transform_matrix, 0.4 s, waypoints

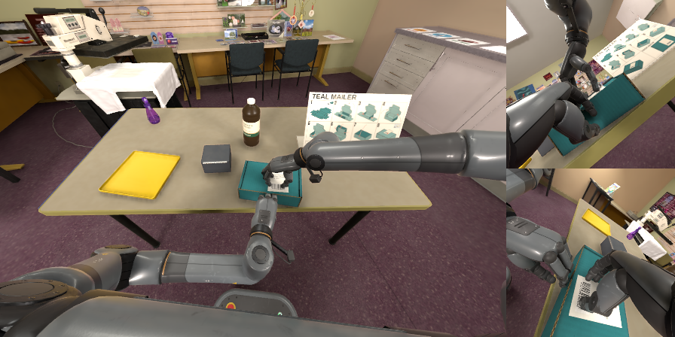R 502 -42 806, -2 4 -100, 23 97 3, 37, tips 17 23 123, 26 70 125, 6 82 127, -15 71 121. L 442 -23 758, 68 -4 -73, -73 6 -68, 5, tips 17 -31 123, 25 -61 125, 6 -44 75, -13 -40 67. Base. Head 6 49. Camera 127 8 1307, 66 6 -75, 10 -100 0
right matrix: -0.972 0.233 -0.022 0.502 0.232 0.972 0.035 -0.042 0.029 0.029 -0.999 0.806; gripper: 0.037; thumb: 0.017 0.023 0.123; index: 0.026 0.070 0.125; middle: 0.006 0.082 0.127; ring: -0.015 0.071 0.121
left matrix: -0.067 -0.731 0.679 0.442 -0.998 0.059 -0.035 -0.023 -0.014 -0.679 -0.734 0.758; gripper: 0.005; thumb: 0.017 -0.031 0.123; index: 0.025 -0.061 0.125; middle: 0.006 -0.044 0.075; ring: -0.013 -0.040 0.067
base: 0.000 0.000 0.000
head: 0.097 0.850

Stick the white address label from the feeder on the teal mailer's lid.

right matrix: -0.972 0.229 -0.054 0.496 0.229 0.973 0.008 -0.054 0.055 -0.004 -0.998 0.813; gripper: 0.039; thumb: 0.017 0.016 0.123; index: 0.027 0.078 0.125; middle: 0.006 0.068 0.123; ring: -0.016 0.079 0.121
left matrix: -0.067 -0.732 0.678 0.436 -0.998 0.059 -0.034 -0.010 -0.015 -0.678 -0.734 0.772; gripper: 0.016; thumb: 0.017 -0.022 0.123; index: 0.026 -0.073 0.124
head: 0.095 0.849
